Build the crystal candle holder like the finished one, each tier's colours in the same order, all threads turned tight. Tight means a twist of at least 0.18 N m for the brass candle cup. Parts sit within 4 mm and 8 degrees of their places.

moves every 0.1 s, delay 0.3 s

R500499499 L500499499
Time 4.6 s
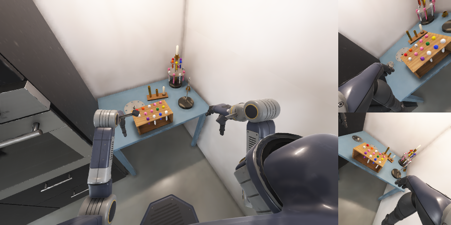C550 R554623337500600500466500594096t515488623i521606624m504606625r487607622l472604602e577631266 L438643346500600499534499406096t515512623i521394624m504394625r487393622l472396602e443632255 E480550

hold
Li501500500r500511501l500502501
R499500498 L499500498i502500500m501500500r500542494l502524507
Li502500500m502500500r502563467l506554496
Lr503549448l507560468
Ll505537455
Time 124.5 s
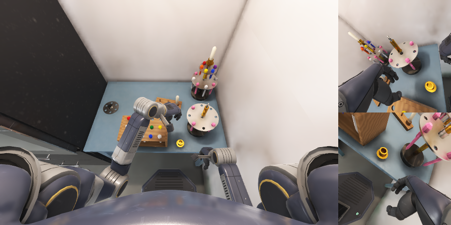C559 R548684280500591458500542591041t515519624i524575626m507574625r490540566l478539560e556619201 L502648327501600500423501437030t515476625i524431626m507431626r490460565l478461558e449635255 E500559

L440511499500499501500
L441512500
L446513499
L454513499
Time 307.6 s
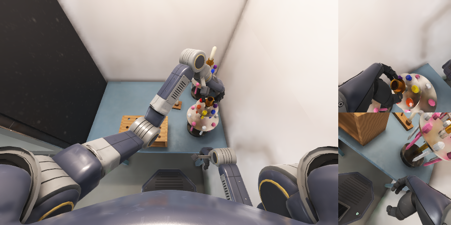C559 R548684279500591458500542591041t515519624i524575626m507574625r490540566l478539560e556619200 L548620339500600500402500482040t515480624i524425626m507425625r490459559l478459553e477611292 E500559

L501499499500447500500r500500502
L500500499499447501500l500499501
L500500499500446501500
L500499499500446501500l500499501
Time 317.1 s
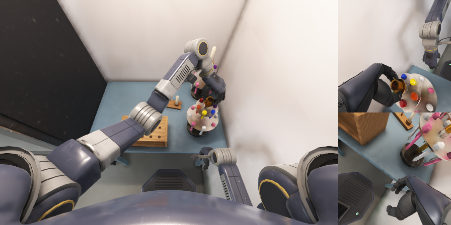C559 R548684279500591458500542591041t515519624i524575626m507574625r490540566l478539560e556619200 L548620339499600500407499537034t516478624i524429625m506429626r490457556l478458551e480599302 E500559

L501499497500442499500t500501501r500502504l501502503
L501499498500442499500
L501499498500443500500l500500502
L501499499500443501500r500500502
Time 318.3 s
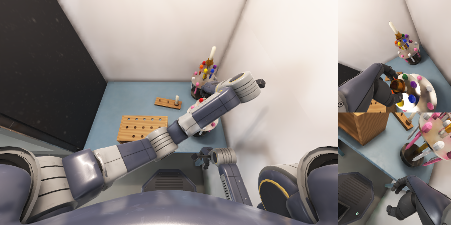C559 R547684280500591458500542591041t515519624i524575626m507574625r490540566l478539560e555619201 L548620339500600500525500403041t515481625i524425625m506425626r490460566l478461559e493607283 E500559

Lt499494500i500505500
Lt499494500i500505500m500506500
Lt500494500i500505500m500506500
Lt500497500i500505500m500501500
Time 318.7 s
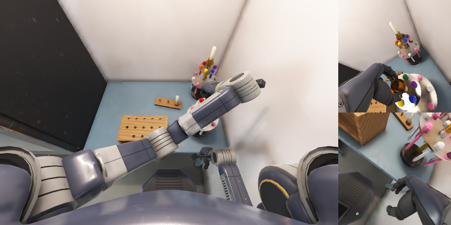C559 R548684280500591458500542591041t515519624i524575626m507574625r490540566l478539560e556619201 L548620339500600500525500403033t516477625i523428625m506429626r490460566l478461559e493607283 E500559

Lt500495499i500502500m500503499
Lt501490497i499503499m500505498r500500498l501500499
L499500499500501500500t501484495i499506498m500508497r500500497l501500497
L499500499500517500500i499507498r500500497
L498499499500540500500r500500497l501500497
L498499498500554499500r500500497
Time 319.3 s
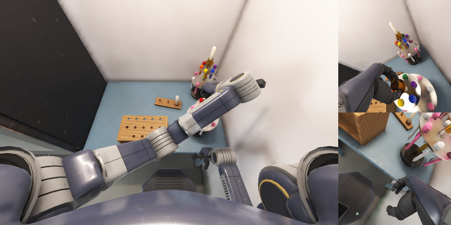C559 R548684280500591458500542591041t515519624i524575626m507574625r490540566l478539560e556619201 L549620339500600500525500403026t515473625i524432626m506432626r490460565l479461559e493607283 E500559

L498499498500558499500r500500497l500500498
L499499499501558500500
L499499499501558500500r500500497l500500498
L499499499500558500500
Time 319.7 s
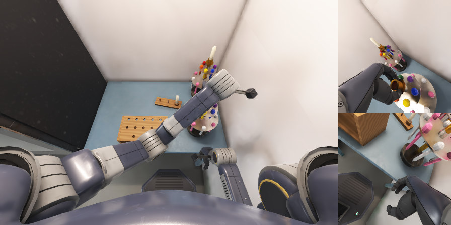C559 R548684280500591458500542591041t515519624i524575626m507574625r490540566l478539560e556619201 L548620339500600499464499407025t515472624i524432625m506432626r490460561l479461555e485614284 E500559

L499499499500558500500
L499499499500558499500r499499498l500499499
L499499499500557499500
L500499499500553499500
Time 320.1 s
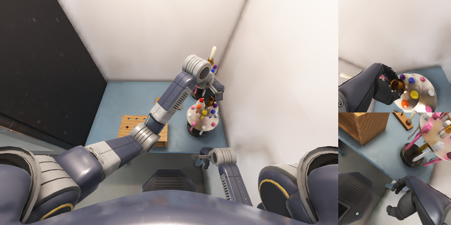C559 R548684280500591458500542591041t515519624i524575626m507574625r490540566l478539560e556619201 L548620339499600500406499467025t515472624i524432625m506432626r491460558l479461553e477614290 E500559

L500499499500546500500r500498499l500499499
L499499499500540500500
L499499499500526499500
hold
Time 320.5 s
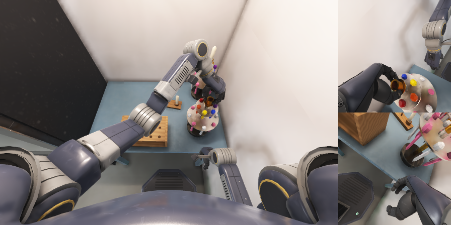C559 R548684279500591458500542591041t515519624i524575626m507574625r490540566l478539560e556619200 L548620339499600500412500547025t516472624i524432625m506433626r490459557l478460552e479600301 E500559

hold
hold
L499499499500501500500t499492498i500504499m500504499
L499499499500499500500t500499500i500501500m500501500
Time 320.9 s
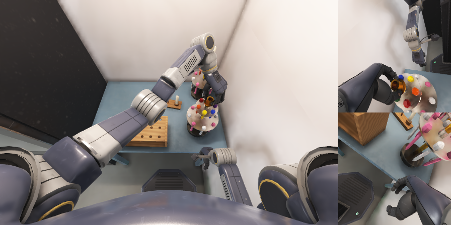C559 R548684279500591458500542591041t515519624i524575626m507574625r490540566l478539560e556619200 L548620339500600500430500572025t516472624i524432625m506433626r490458556l478459551e484587306 E500559

L499499498501484500500t500501500i500499500m500499500
L499499498500469500500t500502500i500497500m500497500
L498499498500461500500t500503500i500496500m500496500
L498500498500453500500t500506500i500494500m500494500r500501502l500501501
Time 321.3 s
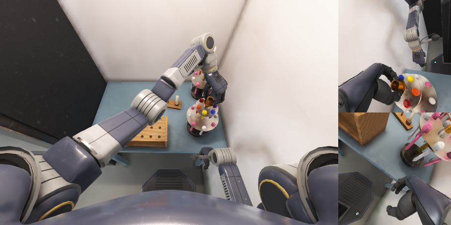C559 R548684279500591458500542591041t515519624i524575626m507574625r490540566l478539560e556619200 L548620339500600500428500569027t516474625i524432626m506432626r490458556l478459551e484587306 E500559

L499500497500446500500i500496500l500501503
L500499497499443500500r500502506e496532471
L500498498500443500500r500501504l501501506
L500499498500443500500t499500500
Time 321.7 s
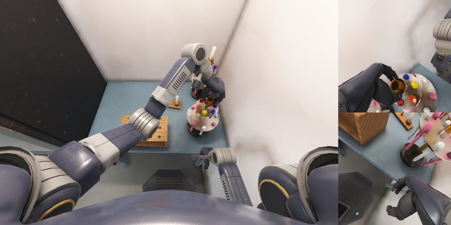C559 R548684279500591458500542591041t515519624i524575626m507574625r490540566l478539560e556619200 L548621339499600500401499511037t516479625i524426626m506427626r490458557l478459552e477604299 E500559

L501499498500442500500r500500502l501501504
L501499498500442500500r500500502l500500502
L501499499500442500500r500500502
L500499500500442501500r500500502
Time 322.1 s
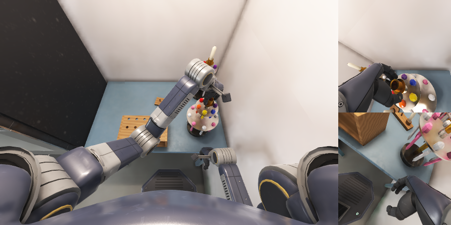C559 R548684280500591458500542591041t515519624i524575626m507574625r490540566l478539560e556619201 L548620339500600499427499432041t515481625i524425626m506425626r490460562l479461558e477615288 E500559

L500499500500446501500r500500502
L500498499500466501500
L499499498500488501500
hold
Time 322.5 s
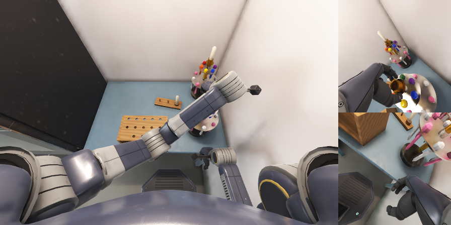C559 R548684280500591458500542591041t515519624i524575626m507574625r490540566l478539560e556619201 L548620339501600500505500400041t515481625i524425626m506425626r490460565l478461559e487612283 E500559

hold
Lt500495500i500505500m500505500
Lt500494500i500506500m500506500
L500499499t500494500i500506500m500506500
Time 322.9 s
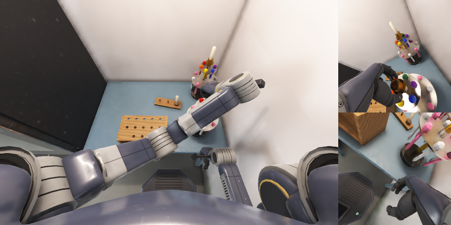C559 R548684280500591458500542591041t515519624i524575626m507574625r490540566l478539560e556619201 L548620339500600500525500403041t515481625i524425626m506425626r490460566l478461559e493607283 E500559

Lt500494500i500506500m500506500
Lt500495500i500506500m500506500
Lt500497499i499502499m500502499
Lt501492498i499504499m500504498r500500499l501500499
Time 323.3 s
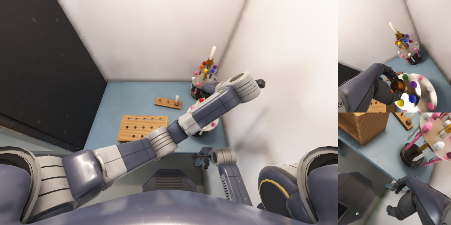C559 R548684280500591458500542591041t515519624i524575626m507574625r490540566l478539560e556619201 L548620339500600500525500403029t515475625i524431626m506431626r490460566l478461559e493607283 E500559

Lt501486496i499506498m500506497r500500497l501500497
L499499498500504500500t501485496i499508498m500507497
L499499498500524500500t502485496i499509498m500508497r500500497l501500497
L499499498500546500500r500500497
L498499498500556499500l500500498
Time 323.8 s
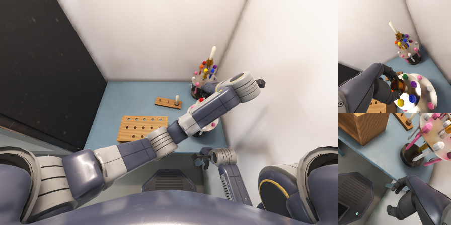C559 R548684280500591458500542591041t515519624i524575626m507574625r490540566l478539560e556619200 L548620339500600500524500403025t515473624i524433626m506433626r490460564l479461557e493607283 E500559

L498499498500557499500t501486496r500500497l500500498
L499499498501557500500
L499499499501558500500t500486496r500499497l500499498
L499499499500558500500
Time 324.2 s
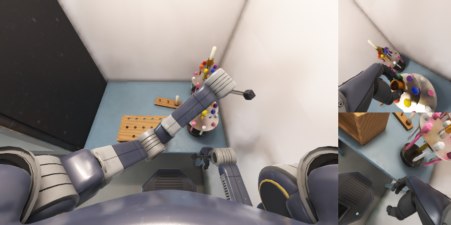C559 R548684279500591458500542591041t515519624i524575626m507574625r490540566l478539560e556619200 L548620339500600499458499409024t516472624i524433626m506433626r490460560l479461555e484614284 E500559

L499499499500558499500
L499499499500558499500t500486496m500508497r499499499l500499499
L499499499500557500500
L499498499500551500500
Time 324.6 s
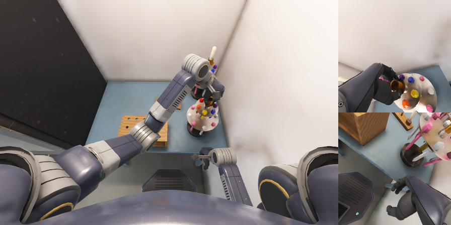C559 R548684279500591458500542591041t515519624i524575626m507574625r490540566l478539560e556619200 L548621339499600500404499473024t516472624i524433626m506433625r490459557l479460552e476613291 E500559

L499499499500545499500r500499499l500499499
L499499499500536499500
L499498499500520499500
hold
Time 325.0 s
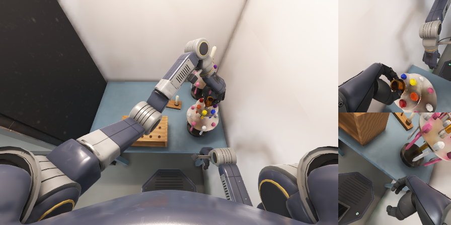C559 R548684279500591458500542591041t515519624i524575626m507574625r490540566l478539560e556619200 L548620339499600500414499551024t516472624i524433626m506433625r490458557l478459552e479598302 E500559

hold
L498499499501501500500t499487497i498507498m500507498r500499500
L499499499501499500500t500494499i499503499m500503499
L499499499500484500500t500501500i501500500m500500499r500501500
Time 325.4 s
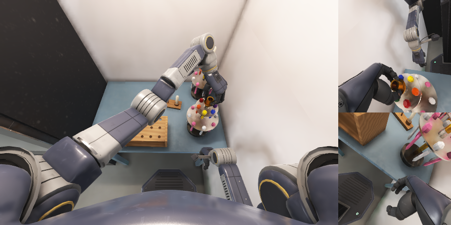C559 R548684279500591458500542591041t515519624i524575626m507574625r490540566l478539560e556619200 L548620339500600500430500571024t516472624i524433626m506433625r490458556l478458551e484587306 E500559

L499499498500469500500t500502500i500498500m500498500r500501500
L498499498500461500500t500502500i500497500m500497500
L498499498499453500500t501503500i500496500m500496500
L499499498499446500500t500506500i500494500m500493500r500501502l500501501
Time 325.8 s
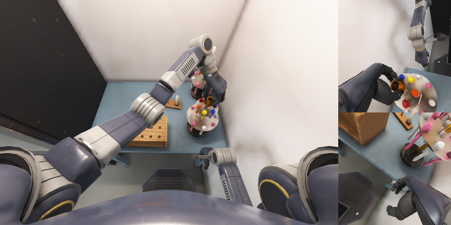C559 R548684279500591458500542591041t515519624i524575626m507574625r490540566l478539560e556619200 L548620339500600500420500560027t515474625i525432626m506432625r490458556l478458551e482591305 E500559

L500499497500443500500m500495500r500501506l501502505
L500499497500443500500m500498500r500501506l500501504e501524472
L500499498500443500500i499499500l501502504
L501499498500442500500i499500500r500500502l501502503
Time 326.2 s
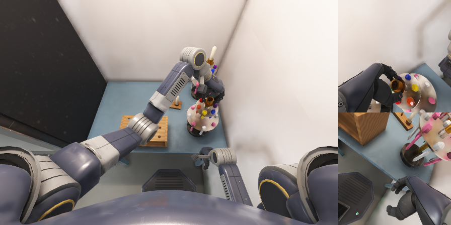C559 R548684279500591458500542591041t515519624i524575626m507574625r490540566l478539560e556619200 L548620339499600500401499490038t516479625i525427626m506426625r490459557l478459552e476608296 E500559

L501500498500442500500r500500502l501501504
L501499499500442501500r500500502l500500502
L500499499500442501500r500500502l500500501
L500499499500446501500r500500502l500500501
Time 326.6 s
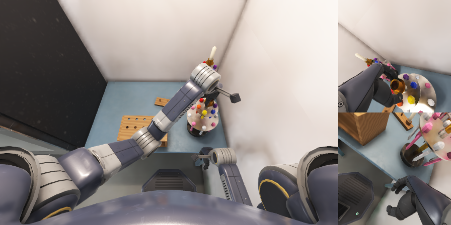C559 R548684280500591458500542591041t515519624i524575626m507574625r490540566l478539560e556619201 L548621339500600499444500417041t515481625i524425626m506425625r490459563l479461557e478616286 E500559

L500499499500466501500
hold
hold
L498499499500500500500
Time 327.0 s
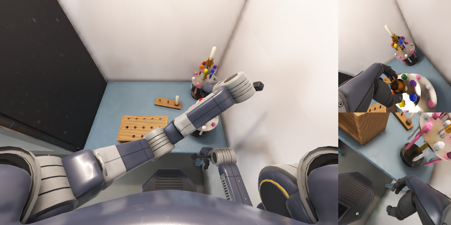C559 R548684280500591458500542591041t515519624i524575626m507574625r490540566l478539560e556619201 L549621339501600500520500402041t515481625i524425626m506425625r490460566l479461559e490609283 E500559

hold
Lt500495500i500505500m500505500
Lt500494500i500506500
Li500506500m500505500
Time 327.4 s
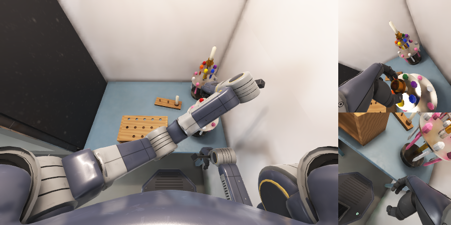C559 R548684280500591458500542591041t515519624i524575626m507574625r490540566l478539560e556619201 L548620339500600500525500403041t515481625i524425626m506425625r490459566l479461560e493607283 E500559

Lt500495500i500506500m500505500
Lt500495500i500506500m500505500
Lt500495500i500501500m500501500
Lt500497499i500503499m500502499
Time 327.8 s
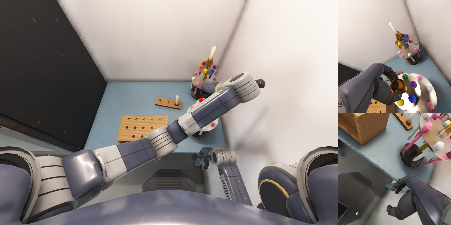C559 R548684280500591458500542591041t515519624i524575626m507574625r490540566l478539560e556619201 L548620339500600500525500403030t515476625i524431626m506431626r490459566l479461560e493607283 E500559

Lt500491497i499506498m500504498r500500498l500499498
Lt501487496i499509497m500508497r500500497l501500497
Lt501486496r500500497l501500497
L499499498500504500500i499509498r500500497l501499497
L499499498500524500500r500500497l501500497
L499499498500546500500r500500497l500500498
